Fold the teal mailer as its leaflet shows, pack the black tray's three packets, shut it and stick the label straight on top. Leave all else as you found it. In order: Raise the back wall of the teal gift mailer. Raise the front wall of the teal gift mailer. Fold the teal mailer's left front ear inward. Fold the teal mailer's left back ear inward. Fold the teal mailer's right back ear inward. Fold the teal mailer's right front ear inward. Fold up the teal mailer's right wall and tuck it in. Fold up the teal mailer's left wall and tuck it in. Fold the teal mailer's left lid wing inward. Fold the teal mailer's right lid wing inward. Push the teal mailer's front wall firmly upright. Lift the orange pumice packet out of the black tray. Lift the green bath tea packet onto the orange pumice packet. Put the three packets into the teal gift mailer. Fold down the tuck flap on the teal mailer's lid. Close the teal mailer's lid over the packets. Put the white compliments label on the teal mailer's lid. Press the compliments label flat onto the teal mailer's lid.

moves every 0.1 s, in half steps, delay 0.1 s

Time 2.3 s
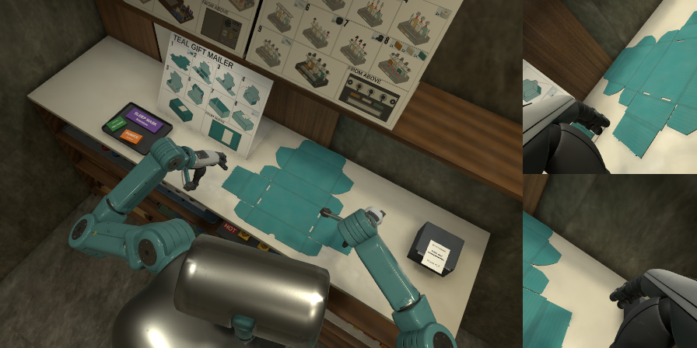C558 R579744360500600500575500566096t515488623i521606624m504606625e595713280 L471753406500600500425500434096t515512623i521394624m504394625e404735348

hold
R500492500e510464499 L500494500
R498478500e521408496 L500480500e500484500
R500466500e519376494 L500466500e500472500
R500466498e509382495 L498466500e498468502
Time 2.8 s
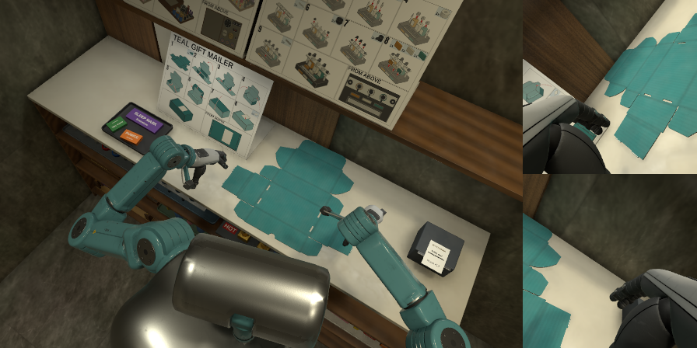C558 R579741360500600500575500566096t515488623i521606624m504606625e597705280 L471751406500600500425500434096t515512623i521394624m504394625e404733348

R502480500e502410498 L500480500e498478500
Re500446500
hold
hold
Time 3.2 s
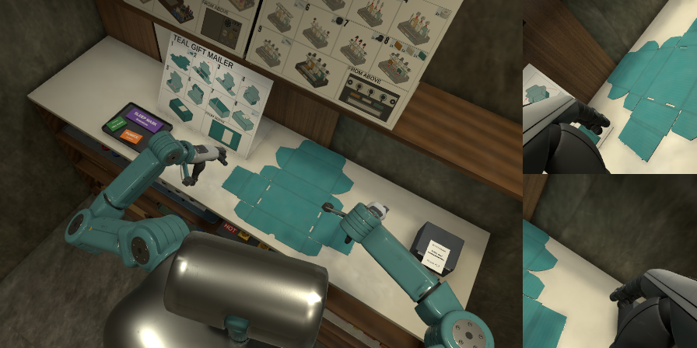C558 R579738360500600500575500566096t515488623i521606624m504606625e598685280 L471747406500600500425500434096t515512623i521394624m504394625e404729348

hold
hold
hold
B497505509
B490515525
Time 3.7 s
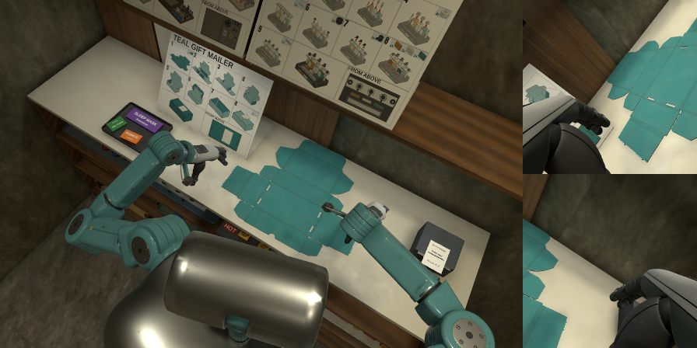C558 R579738360500600500575500566096t515488623i521606624m504606625e598685280 L471747406500600500425500434096t515512623i521394624m504394625e404729348

B482526542
B476534555
B474537561
R500500498 B475536560
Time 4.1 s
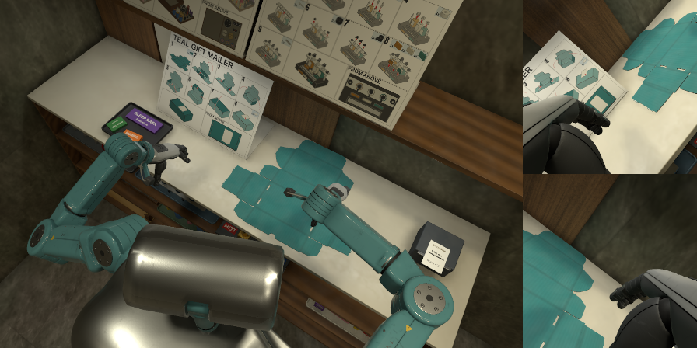C558 R551738375500600500565500576096t515488623i521606624m504606625e584685295 L438747406500600500435500424096t515512623i521394624m504394625e383729341

B478532553
B483524540
B491513522
hold
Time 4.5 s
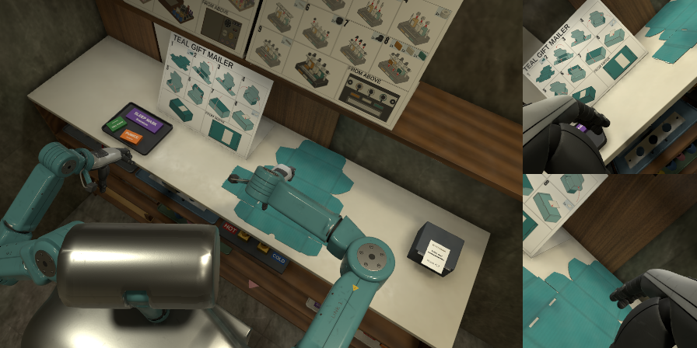C558 R519738386500600500553500585096t515488623i521606624m504606625e561685314 L402747401501600500447500415096t515512623i521394624m504394625e356729327

hold
hold
hold
hold
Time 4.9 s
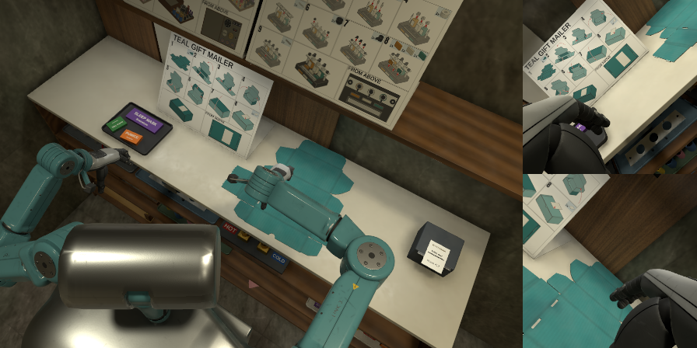C558 R520738386500600500553500585096t515488623i521606624m504606625e560685315 L403747401500600500447500415096t515512623i521394624m504394625e355729326

hold
hold
R498500500
R492504499499502506500
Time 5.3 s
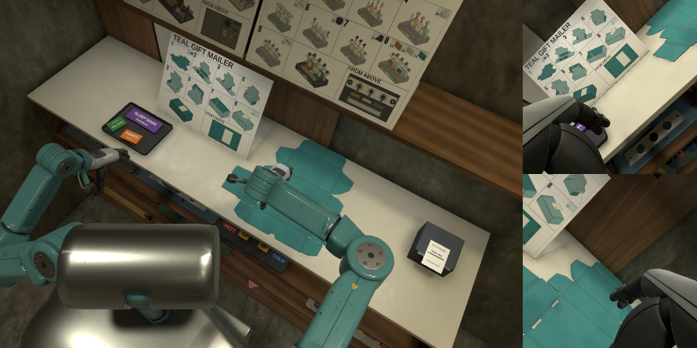C558 R519738387500600500553500585096t515488623i521606624m504606625e560685315 L403747401500600500447500415096t515512623i521394624m504394625e355729326

R480508496500504518500
R467512492500506532500e511514491
R453514490501508544500e516516488
R439514487499514558500e518524484
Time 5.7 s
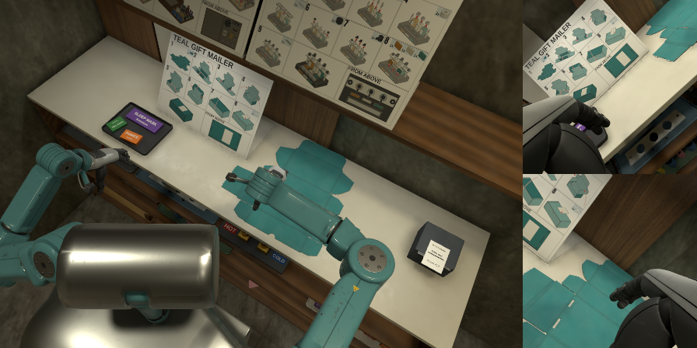C558 R513740385484599500555509583096t515488623i521606624m504606625e561687314 L403747401500600500447500415096t515512623i521394624m504394625e355729326

R427506483496518570500e518532480
R420494480492524584500e521538476
R416476480489530595500e524542471
R420456480484536605500e526548465
